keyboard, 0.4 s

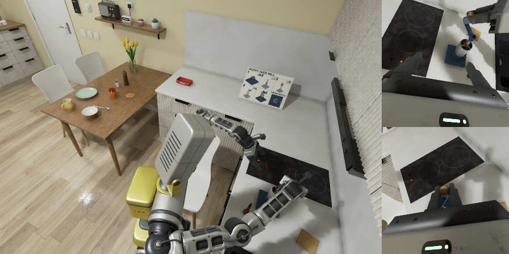R 578 842 525, 54 64 55, 71 0 -70, 21. L 433 821 649, 66 69 -28, -39 0 -92, 108. Base. Camera 1058, 4 68 74, 100 -6 0

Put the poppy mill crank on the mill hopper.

R> a1 f2 x21
